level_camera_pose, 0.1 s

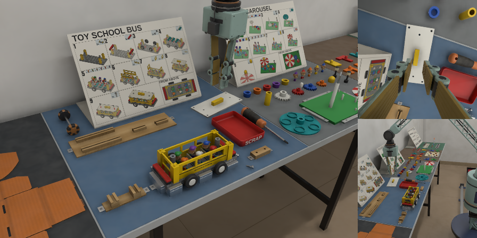R 148 477 1003, 0 100 -3, 67 -2 -74, 28. Base. Camera 579, 1 54 84, 100 -2 0
R537619501500600497567498426028 B500500500

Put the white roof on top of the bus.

R537625502499600500567500425028
